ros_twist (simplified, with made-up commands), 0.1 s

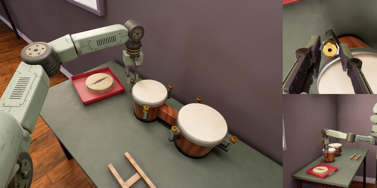R 799 -210 177, 0 0 -100, 44 -90 0, 30. Base. Camera 122 -303 697, 74 4 -68, 12 -99 7

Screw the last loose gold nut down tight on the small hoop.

twist: {linear: {x: -0.002, y: -0.001, z: 0.005}, angular: {x: 0.01, y: 0.00, z: 2.20}}
gripper: {position: 0.030}
cmd_vel: {linear: {x: 0.000, y: 0.000}, angular: {z: 0.00}}
